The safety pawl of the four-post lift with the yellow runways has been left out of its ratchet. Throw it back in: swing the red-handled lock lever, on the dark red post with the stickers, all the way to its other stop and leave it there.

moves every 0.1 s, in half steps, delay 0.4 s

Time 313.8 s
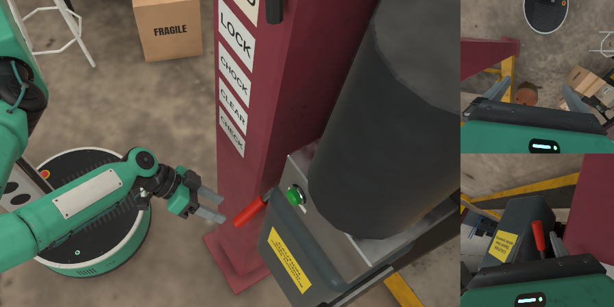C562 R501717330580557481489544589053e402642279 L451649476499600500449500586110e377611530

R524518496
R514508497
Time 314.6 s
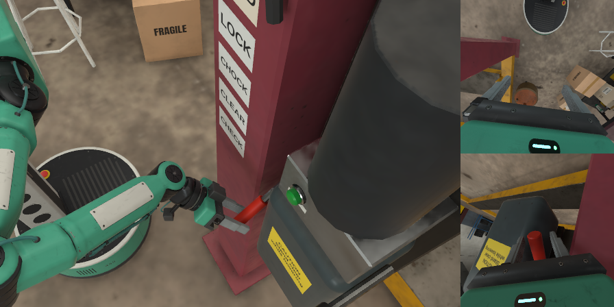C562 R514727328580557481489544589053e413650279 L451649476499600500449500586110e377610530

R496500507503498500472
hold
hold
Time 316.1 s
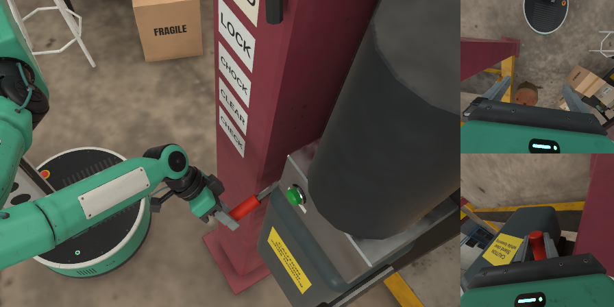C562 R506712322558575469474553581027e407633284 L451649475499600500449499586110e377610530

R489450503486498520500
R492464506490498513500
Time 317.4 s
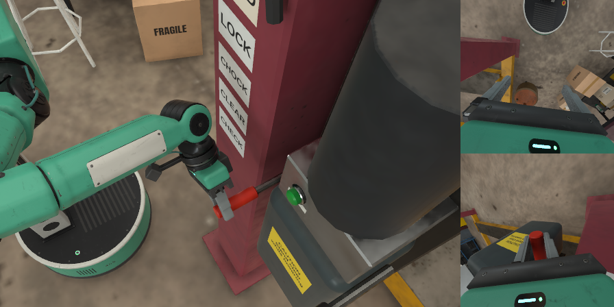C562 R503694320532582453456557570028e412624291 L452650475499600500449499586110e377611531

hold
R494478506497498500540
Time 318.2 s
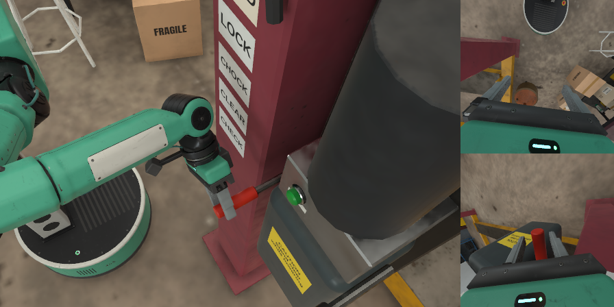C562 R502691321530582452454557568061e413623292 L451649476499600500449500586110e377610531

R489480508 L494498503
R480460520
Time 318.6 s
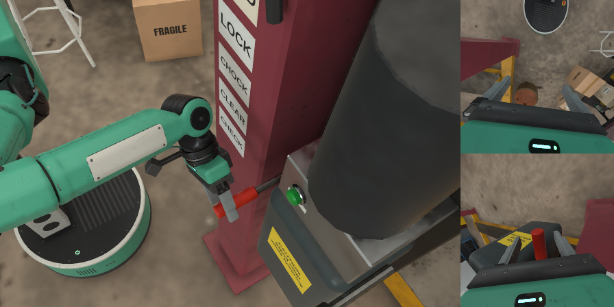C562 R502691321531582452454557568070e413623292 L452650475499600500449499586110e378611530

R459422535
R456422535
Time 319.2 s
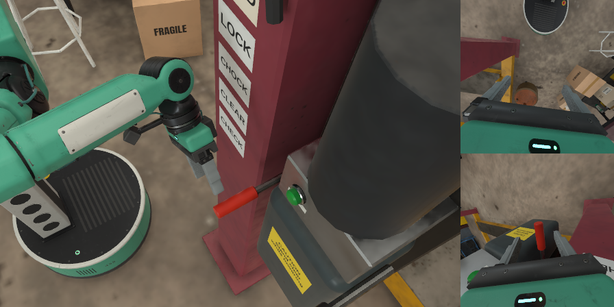C562 R493672330531582452454557568070e406617295 L451650476499600500449500586110e377611530

R492490503
hold
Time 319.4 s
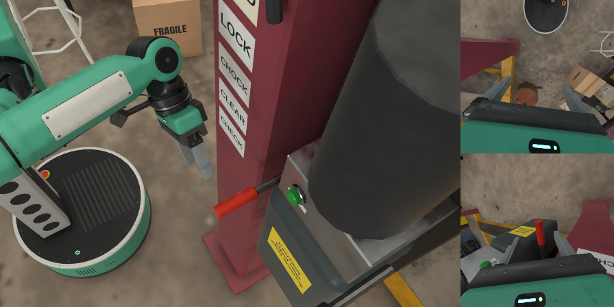C562 R490666333531582452454557568070e405616295 L451650476499600500449500586110e377611530

hold
hold
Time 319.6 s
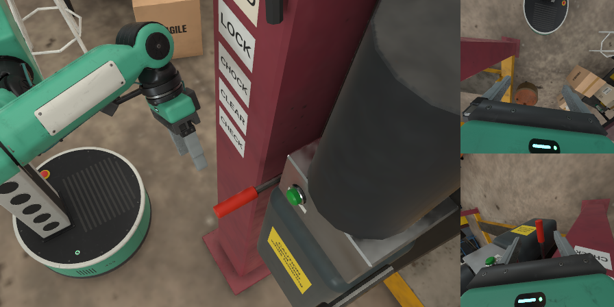C562 R488663334531582452454557568070e405617294 L451650476499600500449500586110e378610530

hold
hold
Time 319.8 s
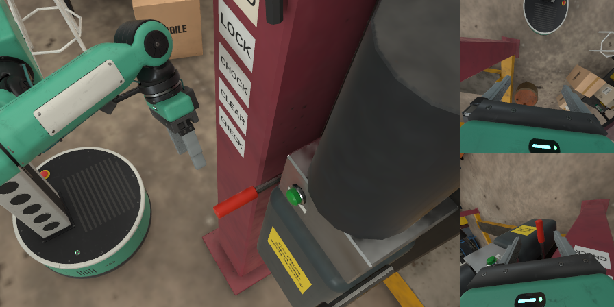C562 R488662334531582452454557568070e405617294 L451650475499600500449499586110e378611530

hold
hold
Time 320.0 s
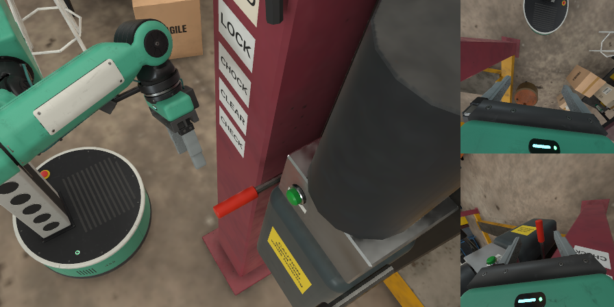C562 R487662334531582452454557568070e405617294 L451650476499600500449500586110e378610530

hold
hold
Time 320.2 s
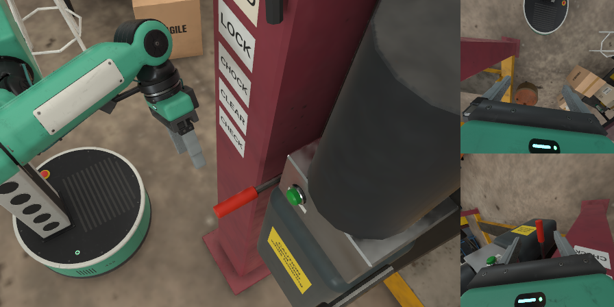C562 R487662334531582452454557568070e405617294 L451650476499600500449500586110e378610530

hold
hold
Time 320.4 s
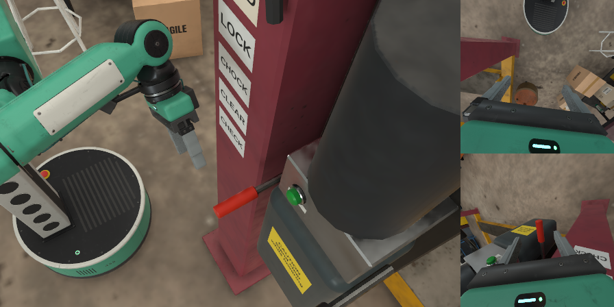C562 R488662334531582452454557568070e405617294 L451650476499600500449500586110e378610530

hold
hold
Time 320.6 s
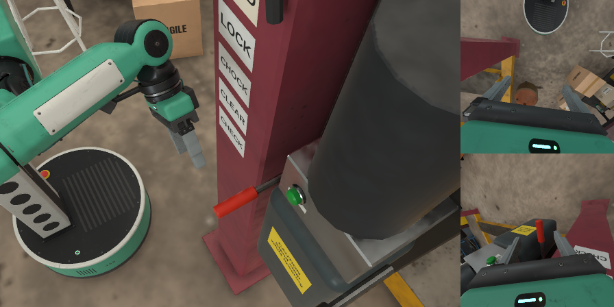C562 R487662334531582452454557568070e405617294 L451650476499600500449500586110e378610530

hold
hold
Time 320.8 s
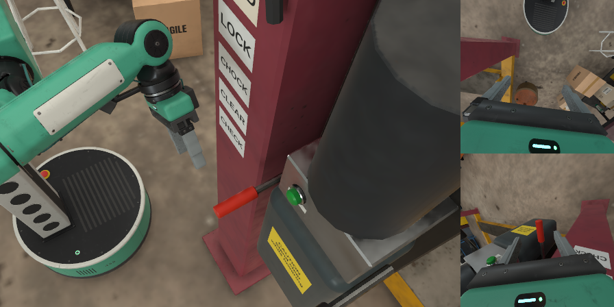C562 R487662334531582452454557568070e405617294 L451650476499600500449500586110e378610530

done
